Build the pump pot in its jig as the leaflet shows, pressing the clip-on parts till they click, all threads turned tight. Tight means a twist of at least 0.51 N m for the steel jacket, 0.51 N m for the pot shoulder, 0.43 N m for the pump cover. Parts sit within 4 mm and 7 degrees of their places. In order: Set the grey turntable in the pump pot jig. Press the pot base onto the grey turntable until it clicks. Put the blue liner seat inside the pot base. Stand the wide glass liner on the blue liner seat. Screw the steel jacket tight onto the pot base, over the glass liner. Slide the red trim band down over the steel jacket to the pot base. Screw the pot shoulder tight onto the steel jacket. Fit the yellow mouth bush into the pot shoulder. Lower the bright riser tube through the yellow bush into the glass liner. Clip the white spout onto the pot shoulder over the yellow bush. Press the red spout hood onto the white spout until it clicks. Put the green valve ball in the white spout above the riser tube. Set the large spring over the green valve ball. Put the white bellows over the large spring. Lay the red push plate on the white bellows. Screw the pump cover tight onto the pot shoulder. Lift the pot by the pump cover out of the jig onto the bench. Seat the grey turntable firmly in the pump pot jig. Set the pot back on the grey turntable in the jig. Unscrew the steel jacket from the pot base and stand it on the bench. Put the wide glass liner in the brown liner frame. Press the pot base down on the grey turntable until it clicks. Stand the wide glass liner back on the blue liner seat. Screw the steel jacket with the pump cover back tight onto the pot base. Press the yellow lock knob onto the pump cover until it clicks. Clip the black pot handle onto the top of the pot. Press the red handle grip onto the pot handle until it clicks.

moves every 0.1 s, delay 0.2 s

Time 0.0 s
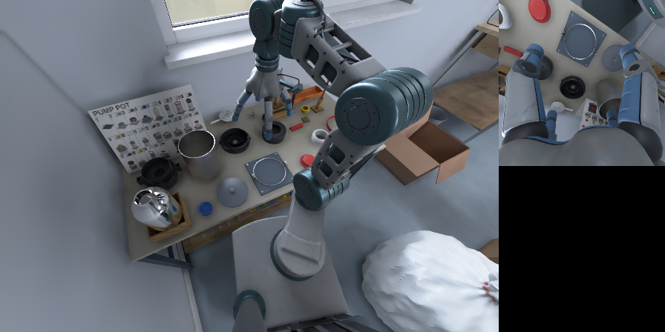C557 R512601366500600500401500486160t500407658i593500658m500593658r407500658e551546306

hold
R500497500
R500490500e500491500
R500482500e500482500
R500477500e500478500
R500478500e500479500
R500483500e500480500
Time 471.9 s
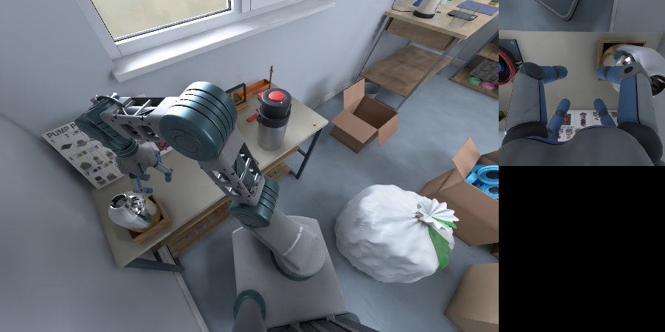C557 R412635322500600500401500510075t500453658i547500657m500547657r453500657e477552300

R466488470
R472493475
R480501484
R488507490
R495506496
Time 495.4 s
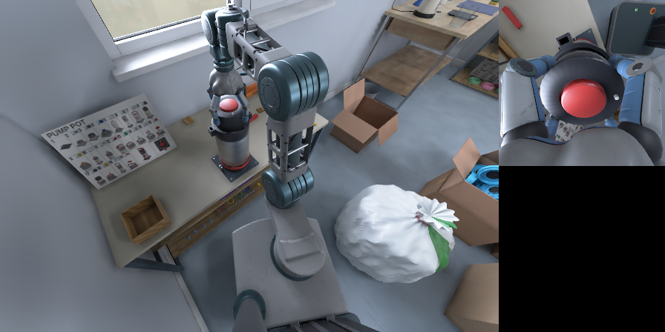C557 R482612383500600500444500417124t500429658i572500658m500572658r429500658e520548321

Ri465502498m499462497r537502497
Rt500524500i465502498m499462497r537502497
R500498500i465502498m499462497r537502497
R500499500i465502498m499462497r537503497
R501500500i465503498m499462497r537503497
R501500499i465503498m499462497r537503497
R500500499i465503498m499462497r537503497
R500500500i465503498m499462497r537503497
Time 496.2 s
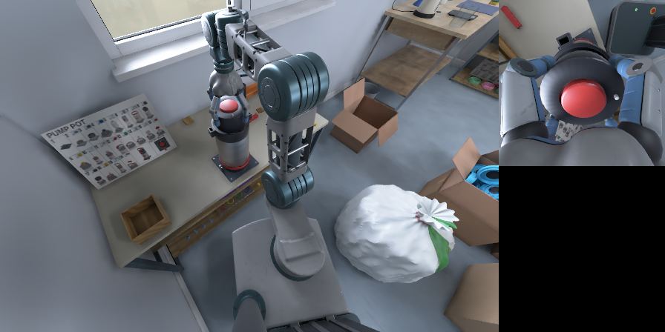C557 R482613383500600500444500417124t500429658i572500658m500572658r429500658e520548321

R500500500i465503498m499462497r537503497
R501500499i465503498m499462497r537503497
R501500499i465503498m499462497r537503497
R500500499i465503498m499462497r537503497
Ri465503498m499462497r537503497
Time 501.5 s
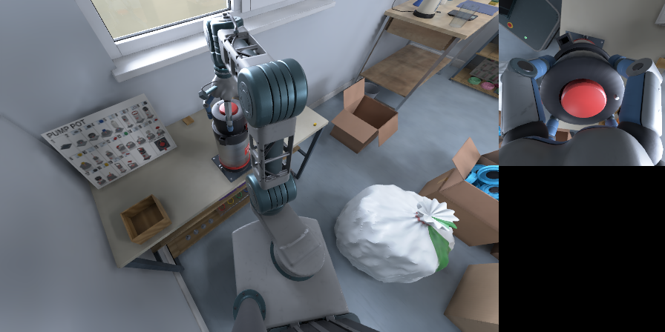C557 R482616383500600501512499599124t500429658i572500658m500572658r429500658e509547316

R500499500501554500500i466504498m498462497r537504497
R501499500501554500500i466504498m498462497r537504497
R501500500501554500500i466504498m498462497r537504497
R501499500501553500500i466504498m498462497r537504497
R500499500500553500500i466504498m498462497r537504497
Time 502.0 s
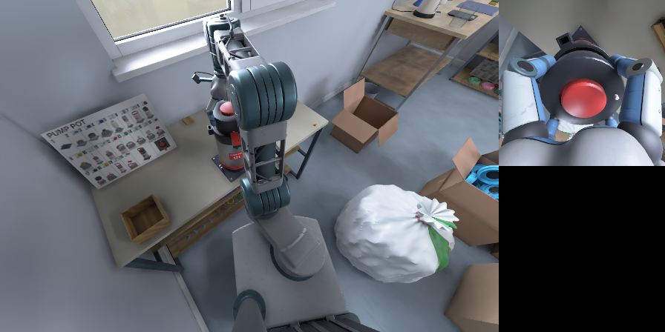C557 R482616383500600500590500543124t500429658i572500658m500572658r429500658e505548314

R500499500500554500500i466504498m498462497r537504497
R501499500501552500500i466504498m498462497r537504497
R501499500501533500500i466504498m498462497r537504497
R501499500500512500500i466504498m498462497r537504497
Ri466504498m498462497r537504497
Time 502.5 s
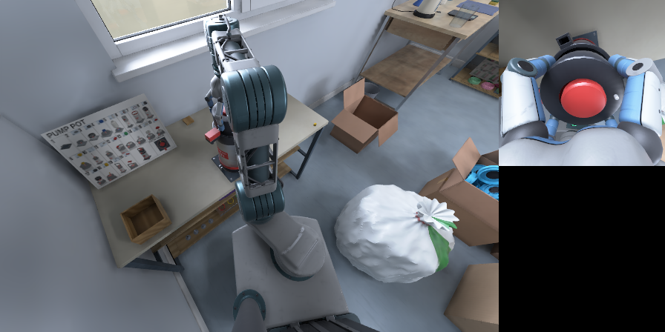C557 R482616383500600500587500450124t500429658i572500658m500572658r429500658e502548314

Ri466504498m498462497r537504497
R500498500500500500500i466504498m498462497r537504497
Ri466504498m498462497r537504497
Ri466504498m498462497r537504497
Ri466504498m498462497r537504497
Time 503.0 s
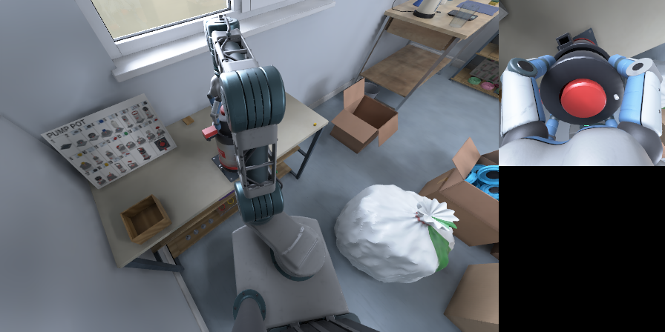C557 R482616383500600500584500446124t500429658i572500658m500572658r429500658e502548314

R501500500t500521500i469503498m498465497r533503497
Rt500510501i486502501m499484501r515502501
R501501500t500499500i501500500m500501500r499500500
R501501500500500499500t500497500i503500500m500503500r497500500
Rt500496500i504500500m500504500r496500500
Rt500490500i510500500m500510500r491500500
Rt500490500i508500500m500508500r491500500
Rt500494500r493500500
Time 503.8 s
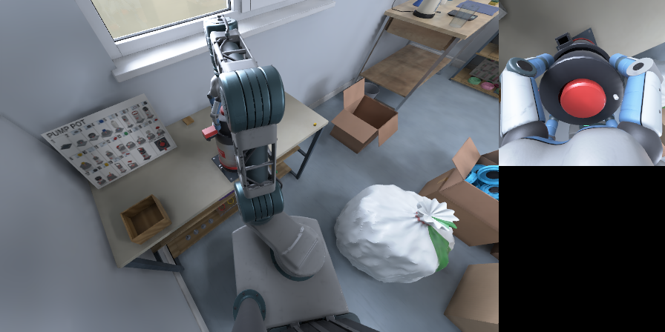C557 R482616383501600500584499446131t500425658i575500658m500575658r425500658e501548314

R499500500500499500500r497500500
R499499500500484500500
R500499500500462500500
R501499500500450500500
R501499500500447500500
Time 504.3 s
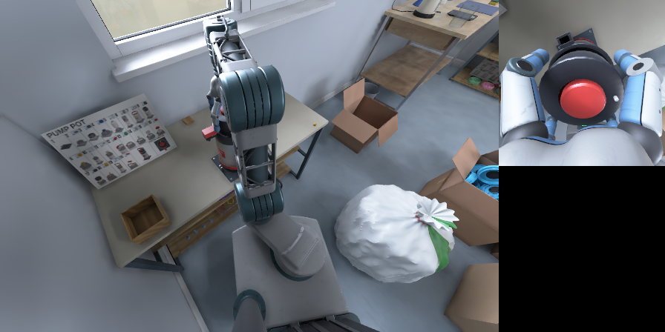C557 R482616383501600500592499462146t500417658i582500658m500582658r417500658e502548314

R500500500500447500500
R500500500500447500500
R500500500500446500500
R500500500500446500500
R500499500499447500500
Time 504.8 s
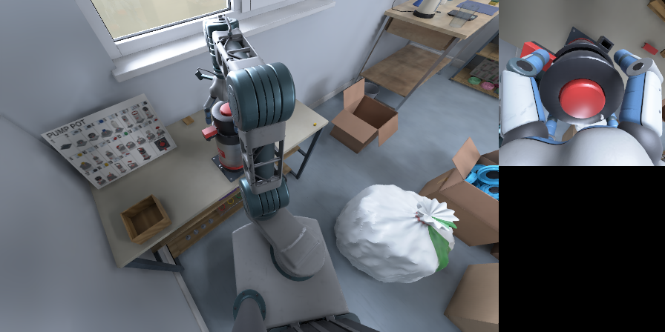C557 R482616383501600501582499557146t500417658i582500658m500582658r417500658e506548315

R501499500499447500500
R501500500500447500500
R500500500500447500500
R500500500500447500500
R500500500500447500500
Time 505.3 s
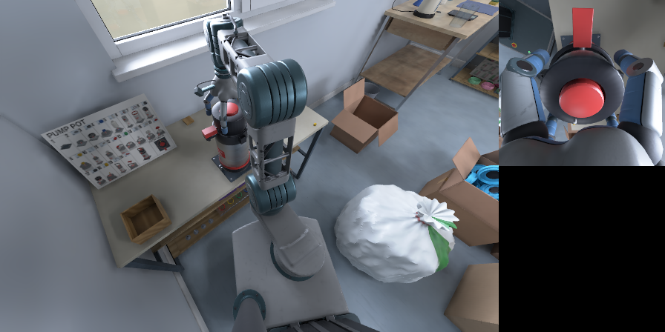C557 R482616383500600501496499600146t500417658i582500658m500582658r417500658e511547316

R500500500500447500500
R500500500500446500500
R500500500500446500500
R501500500500447500500
R500500500500447500500
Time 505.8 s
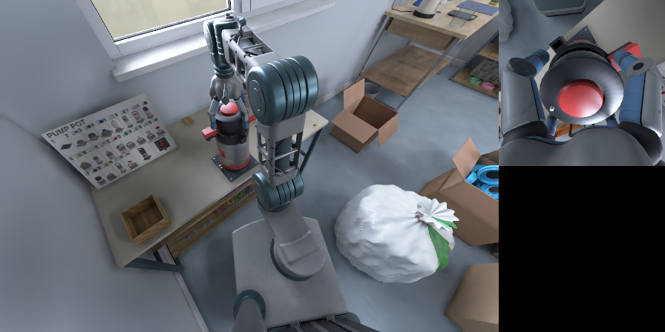C557 R482616383499600500414499550146t500417658i582500658m500582658r417500658e516547319

R500500500500447500500
R500500500500447500500
R500500500500447500500
R500500500500447500500
R500500500500447500500
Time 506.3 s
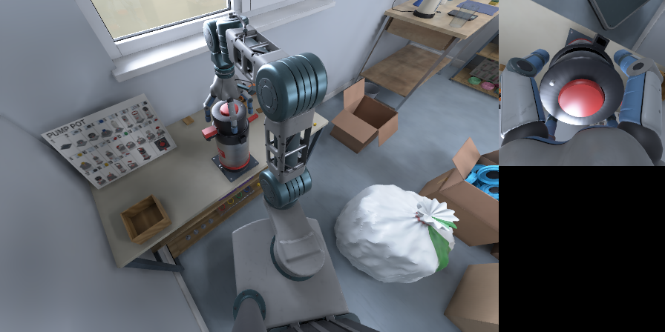C557 R482616383499600499411499454146t500417658i582500658m500582658r417500658e520548322

R500500500500463500500
R500500500500484500500
hold
hold
R501499500501501500500t500502500i499500500m500499500r501500500
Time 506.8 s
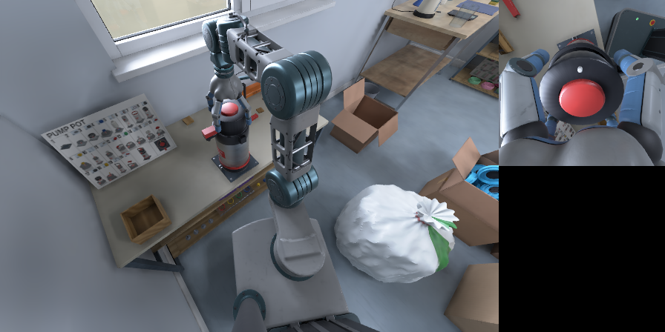C557 R482616383500600499457499410146t500417658i582500658m500582658r417500658e521548323

Rt500511500i490500500m500490500r511500500
R500500500501500500500t500511500
R500500501t500511499i490500499m500490499r511500499
Rt500504499i491500499m500491499r509500499
Rt500501500i501500500m500500499r501500500
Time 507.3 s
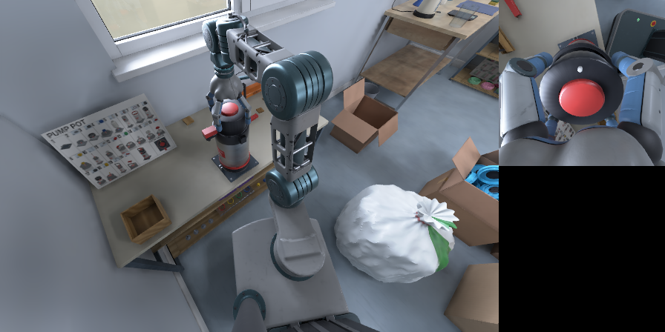C557 R482616383500600500456500410129t500427658i574500658m500574658r426500658e521548323

Rt500509501i487500501m500486501r514500501
Rt500519501i472500501m500472501r529500501
Rt500526499i461500497m500461498r539500497
Ri462500497
Rr538500497
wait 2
R500500500500510500500
R500500500500522500500
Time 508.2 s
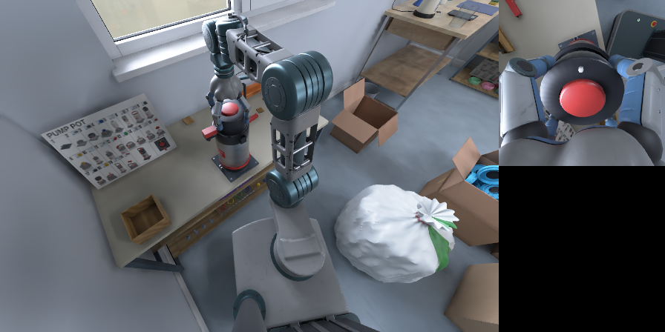C557 R482616383500600500456500410123t500430657i571500658m500572658r428500658e521548323

R500500500500533500500
R500500499500542500500
R500500500500549500500
R500500500500552500500
R500500500500553500500
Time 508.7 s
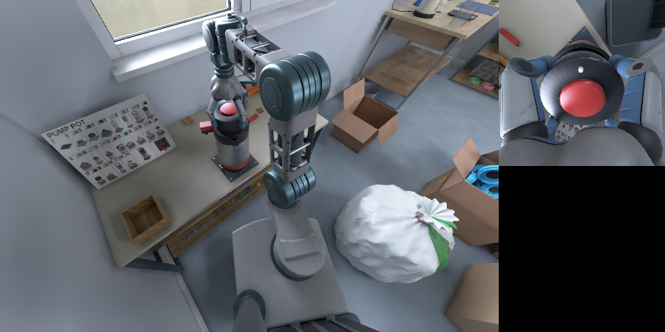C557 R482616383500600500415500447123t500430657i571500658m500572658r428500658e519548321

R500500500500553500500e489499494
R500500500500553500500
R500500500500553500500
R500500500500553500500
R500500500500553500500
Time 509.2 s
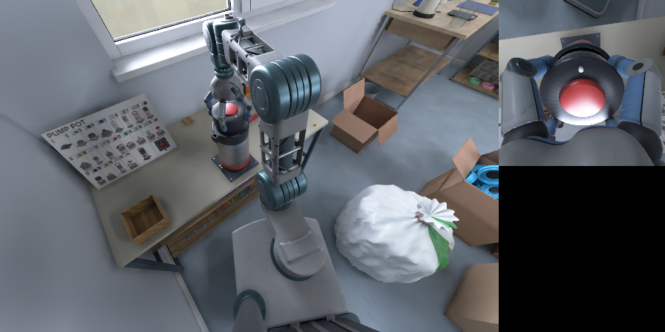C557 R482616383500600500409500542123t500430657i571500658m500572658r428500658e515547319

R500500500500553500500
R500500500500553500500
R500500501500553500500
R500500501500554500500
R500500500500554500500
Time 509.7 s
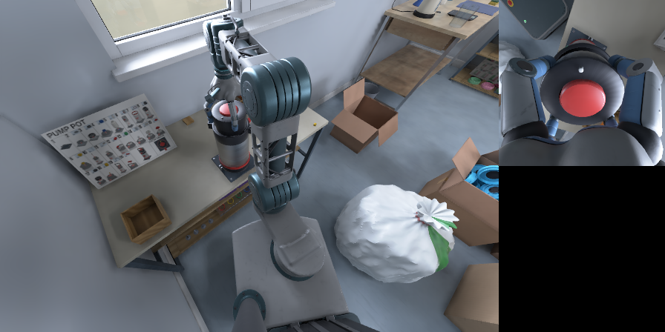C557 R482617383500600500487500599123t500430657i571500658m500572658r428500658e510547317

R500500500500553500500
R500500501500553500500
R500500501500553500500
R500500500500553500500
R501500500500551500500
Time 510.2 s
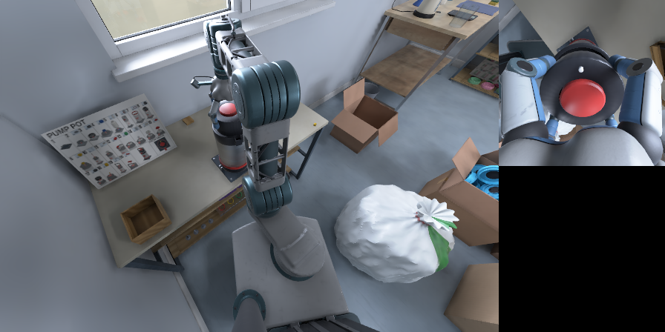C557 R482617383500600500577500564123t500430657i571500658m500572658r428500658e506548316

R501500500500543500500
R500500500500534500500
R500500500500526500500
R501500500500520500500
R501500500500516500500
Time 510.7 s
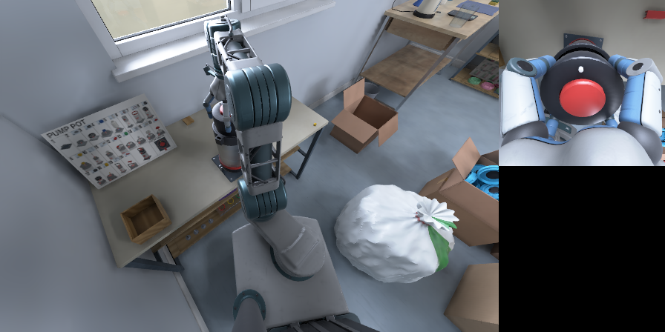C557 R482617383500600500599500489123t500430657i571500658m500572658r428500658e503548314

R500500500500513500500
R500500501500508500500
hold
hold
R501500500500504500500
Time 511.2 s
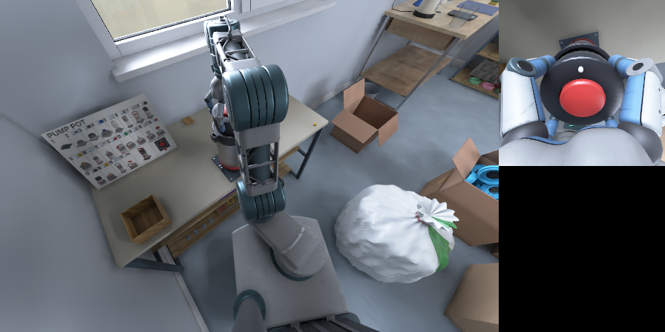C557 R482617383500600500595500469123t500430657i571500658m500572658r428500658e503548314

R501500500500506500500
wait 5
R500500501
hold
hold
R501500501501504500500
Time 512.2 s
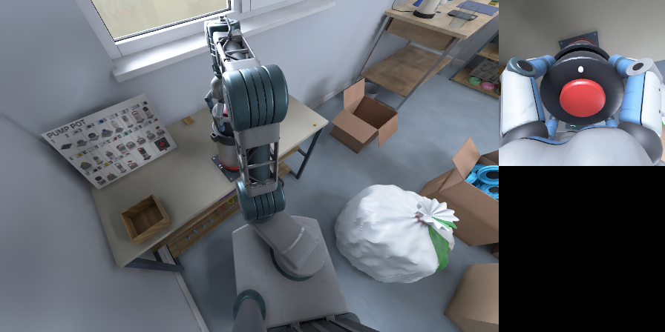C557 R482617383500600500594500466123t500430657i571500658m500572658r428500658e503548315

R501500501501506500500
Ri463501497m500462497r538501497
R500500501500504500500
Ri463501497r538501497
Ri463501497r538501497
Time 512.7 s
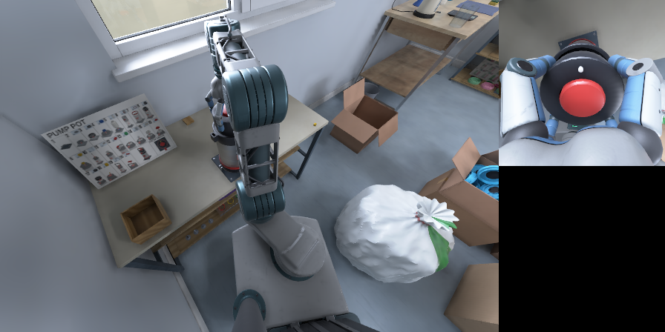C557 R482617383500600500593500463123t500430657i571500658m500572658r428500658e503548314

Rt500518500i472501499m500471499r529501499
Rt500506501i491500501m500490501r510500501
Rt500499500i501500500m500501500r499500500
Rt500497500i503500500m500503500r497500500
Rt500495500i505500500m500505500r495500500
Rt500488500i512500500m500511500r490500500
R500500500i509500500m500508500r489500500
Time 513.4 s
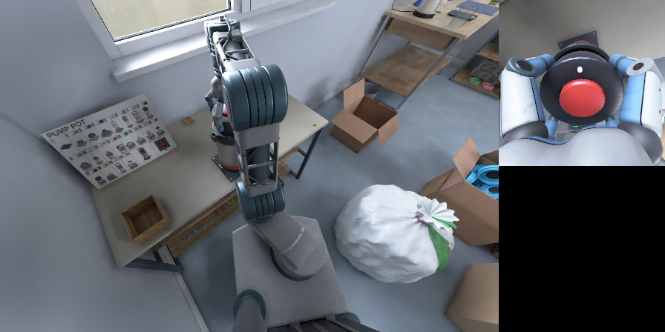C557 R482617384500600500592500461130t500426657i574500658m500575658r424500657e502548314

Rt500494500i505500500m500505500r494500500
Rr499500500
Rt500501500r502500500
R500498500r502500500
R500490500
R500480500
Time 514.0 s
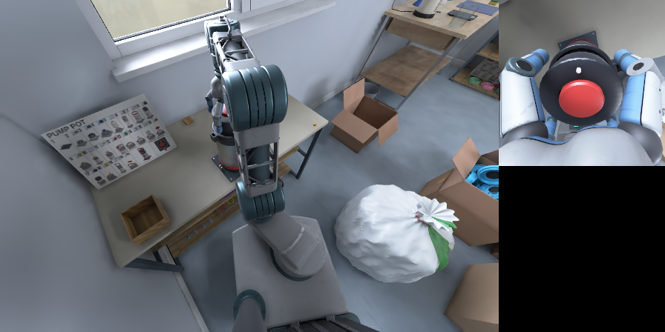C557 R482617384500600500592500460147t500417658i582500658m500583658r417500658e502548314

R500473500
R500473500e509500506
R499481502e520499511
R501489501e527498512
R502493499e521498508
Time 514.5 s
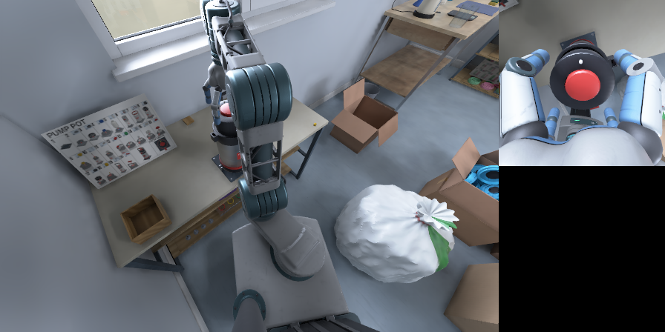C557 R482604384500600500592500460146t500417657i582500658m500583658r417500658e507548316

R502494498
R500496499
hold
hold
R502489497
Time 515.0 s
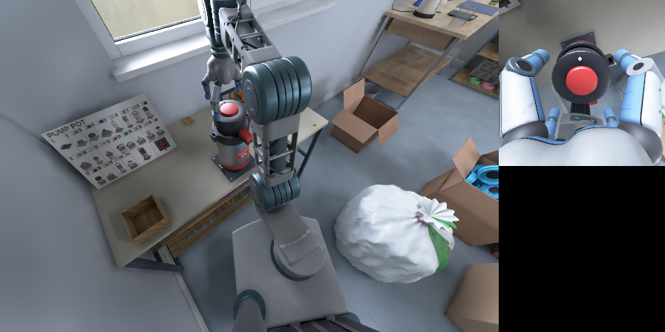C557 R482602383500600500592500460146t500417657i582500658m500583658r417500658e512548318

R503478494
R503475493
R503480495
R501490498
R500497499
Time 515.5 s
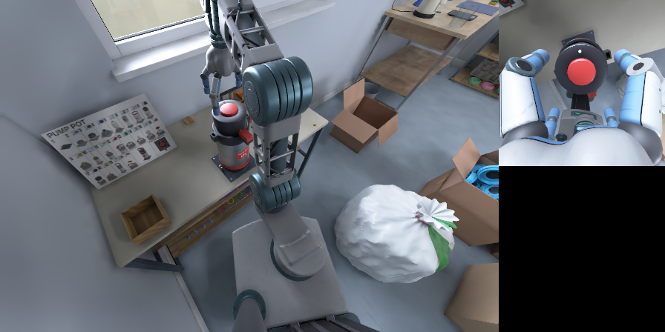C557 R483593381500600500592500460146t500417657i582500658m500583658r417500658e512547318

hold
hold
hold
B502500494
B505500484
B508500471
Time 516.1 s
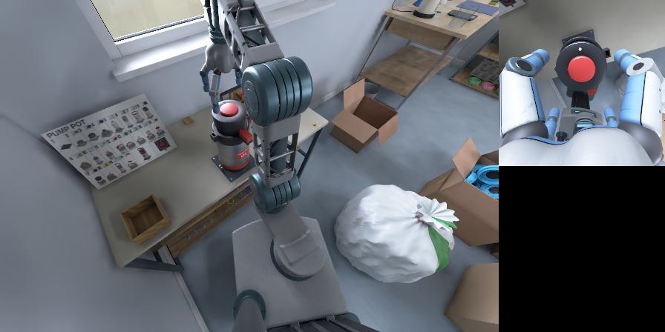C557 R483592381500600500592500460146t500417657i582500658m500583658r417500658e512547318

R502501502 B510500460
R502500501 B513499450
B516499442
R501500501 B518499435
R501500501 B519499430
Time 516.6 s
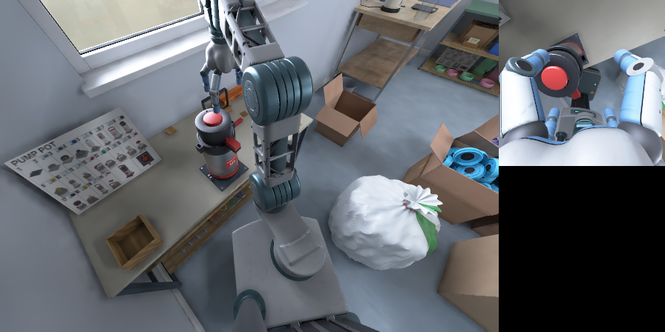C557 R484592381500600500592500460146t500417657i582500658m500583658r417500658e512547318

B521498425
B522498423
B521498423
B521498425
B520498428
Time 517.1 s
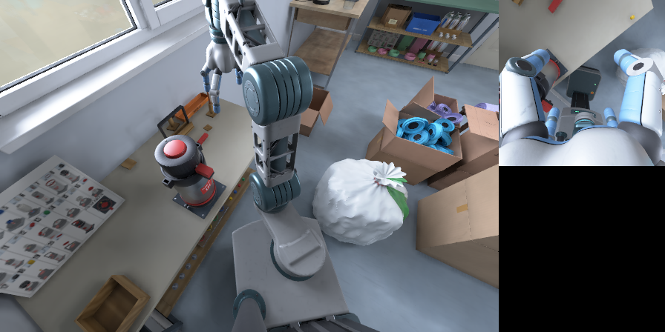C557 R484592381500600500592500460146t500417657i582500658m500583658r417500658e512547318

B519498433
B517499440
B515499449
B512499457
R499500499 B509499466
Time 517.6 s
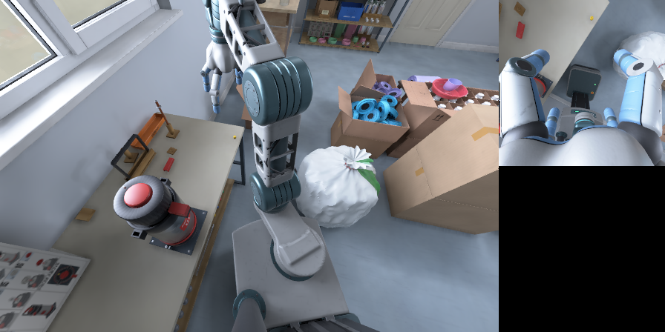C557 R484592381500600500592500460146t500417657i582500658m500583658r417500658e512547318

B507499477
B504499489
R499500499 B506499498
B518500501
B533500502
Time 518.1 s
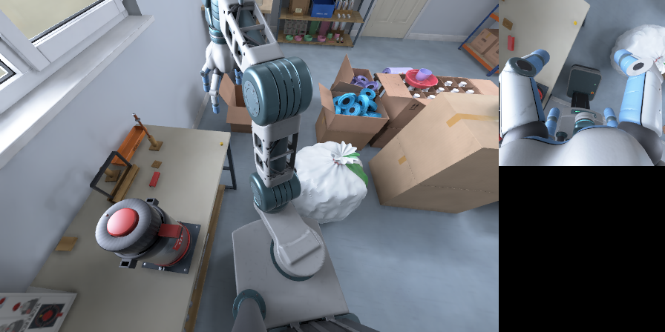C557 R483592381500600500592500460146t500417657i582500658m500583658r417500658e512547318

B542500502
B543500502
R500499499 B535500502
B520500502
B508500505
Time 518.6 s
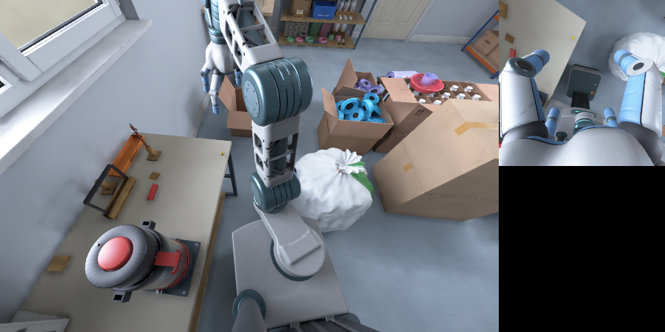C557 R483592381500600500592500460146t500417657i582500658m500583658r417500658e512547317

B505500512
B510500524
R499501502 B516500537
B521501550
R499500499 B524501560
